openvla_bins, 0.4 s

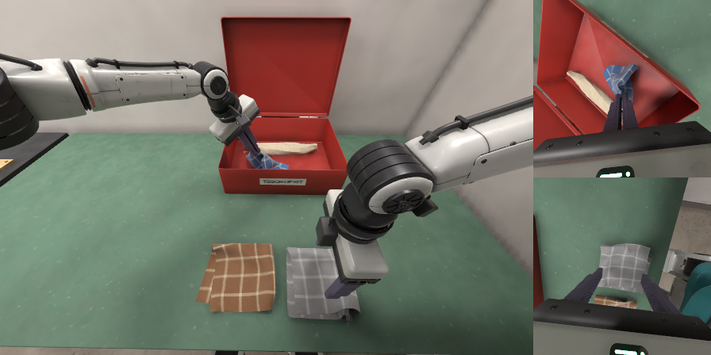R 124 179 381, 0 70 72, -2 72 -70, 90. L -38 -88 602, 30 42 85, -65 74 -14, 4. Base. Head 0 46. Camera 1281, 0 -70 -72

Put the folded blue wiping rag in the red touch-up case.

128 128 128 128 128 128 179 117 143 134 116 120 136 10 128 128 128 128 128
